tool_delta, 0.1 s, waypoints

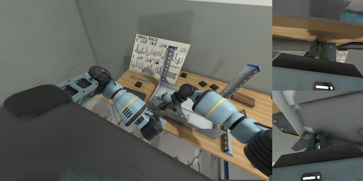R 146 550 333, -56 83 3, 75 52 -41, 12. L 123 555 300, 29 65 70, -86 -14 48, 12. Base. Head 28 49. Camera 575, 0 75 66, 100 0 0

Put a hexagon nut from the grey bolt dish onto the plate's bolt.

R498499501500500501488 L504500497501499499488 B500500500 E498500
